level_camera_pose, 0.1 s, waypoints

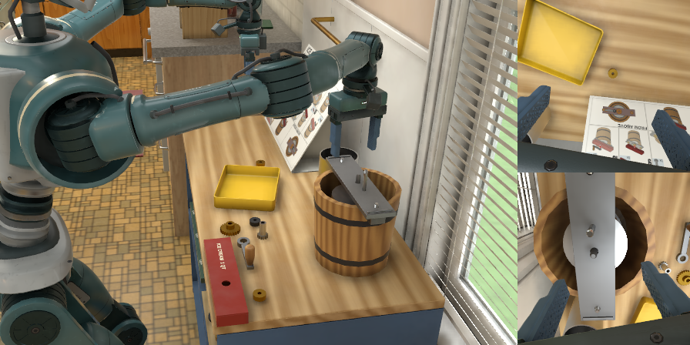R 203 514 1104, 0 100 0, -92 0 -39, 78. L -22 495 1509, 0 100 0, -7 0 100, 110. Base. Camera 786, 0 46 89, 100 -1 0
R551628526500600500408500461078 L494624627500600500493500600110 B500500500

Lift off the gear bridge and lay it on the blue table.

R554629526500600501403501476078 L494624627500600500492500600110
